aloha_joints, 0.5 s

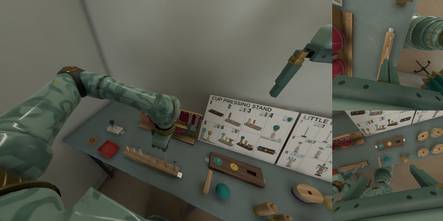R joints 136 37 -103 95 -100 124 -166, 432 -182 499, 0 0 -100, 0 -100 0, 110. L joints 96 38 -98 128 116 -100 31, 346 122 227, 0 -1 -100, -100 0 0, 1. Torso joints 373. Base. Head 22 42. Camera 131 31 637, 69 28 -67, 37 -93 0
[1.670, 0.658, -1.717, 2.231, 2.020, -1.744, 0.540, 0.01, 2.375, 0.643, -1.790, 1.660, -1.749, 2.165, -2.893, 1.00, 0.373, 0.000, 0.000, 0.000, 0.384, 0.732]

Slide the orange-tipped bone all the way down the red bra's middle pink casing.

[1.914, 0.714, -1.642, 2.049, 2.391, -1.900, 0.362, 0.00, 2.375, 0.643, -1.790, 1.659, -1.750, 2.165, -2.894, 1.00, 0.373, 0.000, 0.000, 0.000, 0.381, 0.730]
